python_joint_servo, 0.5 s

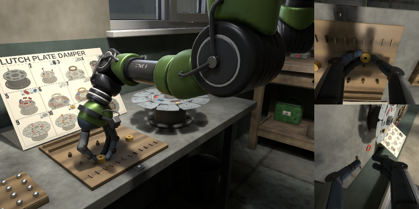R joints 55 5 96 24 -93 -121, 430 -447 158, 50 70 -52, -2 61 80, 26, tips 0 -23 146, 12 21 147, -12 21 147. L joints -7 -8 95 -40 -91 -84, 404 251 19, 0 0 -100, 3 100 0, 17, tips 0 17 147, 12 -18 147, -12 -17 147. Torso joints 795. Base. Camera -85 558 347, 64 -70 -32, -74 -67 -1
right.servo_j([0.960, 0.083, 1.673, 0.418, -1.632, -2.109])
right.gripper.move(0.026)
right.move_thumb(0.000, -0.023, 0.146)
right.move_index(0.012, 0.021, 0.147)
right.move_middle(-0.012, 0.021, 0.147)
left.servo_j([-0.123, -0.146, 1.662, -0.694, -1.587, -1.468])
left.gripper.move(0.017)
left.move_thumb(0.000, 0.017, 0.147)
left.move_index(0.012, -0.018, 0.147)
left.move_middle(-0.012, -0.017, 0.147)
torso.move(0.795)
base.move(0.000, 0.000, 0.000)

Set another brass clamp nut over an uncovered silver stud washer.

right.move_middle(-0.012, 0.020, 0.146)
left.servo_j([-0.141, -0.151, 1.724, -0.695, -1.641, -1.490])
left.gripper.move(0.000)
left.move_thumb(0.000, 0.003, 0.140)
left.move_index(0.012, -0.007, 0.143)
left.move_middle(-0.012, -0.007, 0.143)
